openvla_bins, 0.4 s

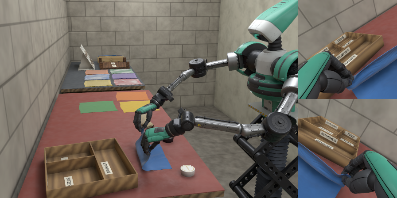R -35 147 1442, -15 99 -4, -89 -16 -42, 0, tips 17 45 123, 22 57 126, 4 53 125, -12 49 121, -28 51 109. L -1 208 1230, -25 82 51, 96 28 3, 0, tips 12 -44 124, 21 -48 125, 3 -50 126, -13 -47 122, -27 -49 109. Base. Camera 641, 0 -96 -28

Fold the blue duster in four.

145 132 132 136 130 122 0 128 128 128 128 128 128 128 128 128 128 128 128 128 128 128 145 133 132 123 131 120 0 128 128 128 128 128 128 128 128 128 128 128 128 128 128 128 128 128 128
